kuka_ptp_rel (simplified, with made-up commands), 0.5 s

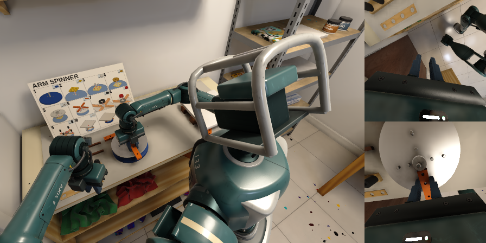R joints 80 18 -80 92 -100 97 99, 457 -30 73, 0 0 -100, -45 -89 0, 21. L joints 122 54 -109 117 -70 89 -8, 389 220 188, 0 0 -100, -92 -38 0, 22. Torso joints 343. Base. Camera 41 331 771, 31 -63 -71, -87 -49 5

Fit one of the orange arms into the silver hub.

R: GRIP(34.4)
